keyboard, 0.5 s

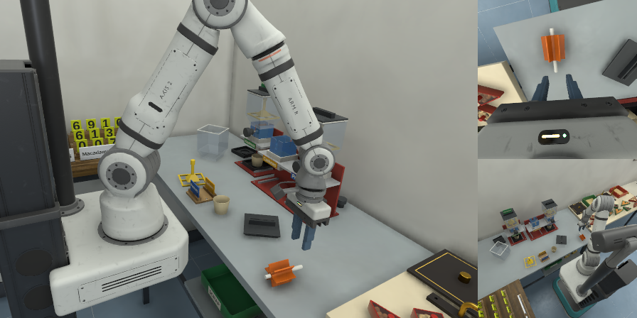R 190 476 663, 0 100 1, -43 -1 90, 34. Base. Camera 585, 3 38 93, 100 -7 0

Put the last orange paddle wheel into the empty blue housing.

> d1 f12 s2
